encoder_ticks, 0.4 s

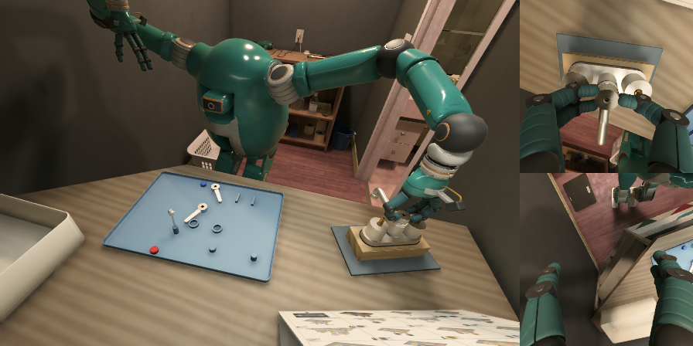R joints 114 89 -46 126 133 -111 -14, 291 -241 310, 0 1 -100, 0 100 1, 126, tips 0 -75 146, 12 74 147, -12 74 147. L joints 75 125 -83 80 -61 76 -76, 265 705 127, 0 1 -100, 69 -72 -1, 23, tips 0 23 129, 12 -17 131, -12 -18 131. Torso joints 446. Base. Camera 783 594 545, -67 -39 -63, -55 83 7
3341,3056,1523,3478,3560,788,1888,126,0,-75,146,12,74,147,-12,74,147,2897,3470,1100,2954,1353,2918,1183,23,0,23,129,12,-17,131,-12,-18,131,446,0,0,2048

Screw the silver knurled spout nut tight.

3339,3057,1523,3478,3559,789,1887,126,0,-75,146,12,74,147,-12,74,147,2961,3470,1059,2965,1323,2927,651,8,0,16,127,12,-11,128,-12,-12,128,447,0,0,2048
